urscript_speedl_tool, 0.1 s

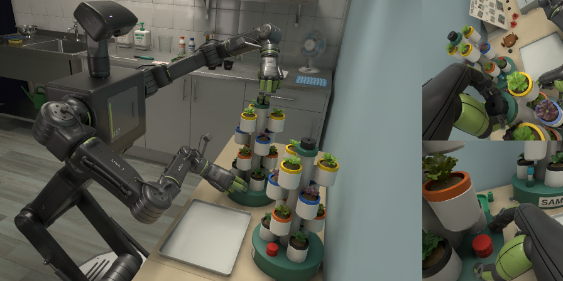R 131 660 996, 59 68 44, 66 -9 -74, 59, tips 19 10 124, 24 84 125, 9 84 125, -10 41 65, -21 40 59. L 196 343 1054, 1 100 0, 3 0 100, 29, tips 18 -24 124, 24 -68 125, 6 -67 125, -10 -43 56, -22 -42 51. Base. Camera 734, 2 44 90, 100 -6 0

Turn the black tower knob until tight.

speedl(in_tool([0.000, 0.000, 0.000, 0.00, 0.00, 0.00]), a=5) # right
rq_move(100) # right
set_thumb([0.000, 0.000, 0.000]) # right
set_index([0.000, 0.000, 0.000]) # right
set_middle([0.000, 0.000, 0.000]) # right
set_ring([0.000, 0.000, 0.000]) # right
set_little([0.000, 0.000, 0.000]) # right
speedl(in_tool([-0.003, -0.003, 0.001, -0.02, -0.02, 0.89]), a=5) # left
rq_move(217) # left
set_thumb([0.000, 0.000, 0.000]) # left
set_index([0.000, 0.000, 0.000]) # left
set_middle([0.000, 0.000, 0.000]) # left
set_ring([0.000, 0.000, 0.000]) # left
set_little([0.000, 0.000, 0.000]) # left
set_base([0.000, 0.000, 0.00])
